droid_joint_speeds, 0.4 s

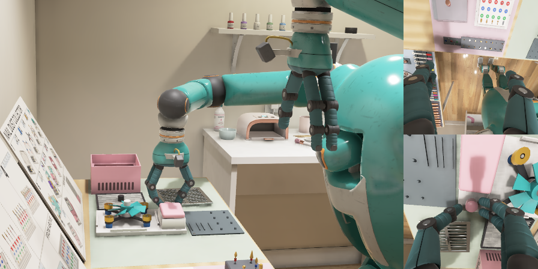R joints 84 62 -59 107 82 -91 57, 486 -190 43, 1 0 -100, 99 10 1, 29, tips 0 -24 145, 12 23 146, -12 22 146. L joints 115 94 -56 114 -60 111 -35, 383 302 318, 0 0 -100, 0 -100 0, 126, tips 0 75 145, 12 -74 147, -12 -74 147. Torso joints 420. Base. Camera 746 1070 481, -25 -95 -21, -97 25 4

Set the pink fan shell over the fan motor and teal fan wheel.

[0.11, 0.02, 0.07, -0.01, 0.13, -0.14, 0.00, 0.76, 0.000, 0.000, 0.000, 0.000, 0.000, 0.000, 0.000, 0.000, 0.000, 0.00, 0.00, 0.00, 0.00, 0.00, 0.00, 0.00, 0.00, 0.000, 0.000, 0.000, 0.000, 0.000, 0.000, 0.000, 0.000, 0.000, 0.000, 0.000, 0.000, 0.000]
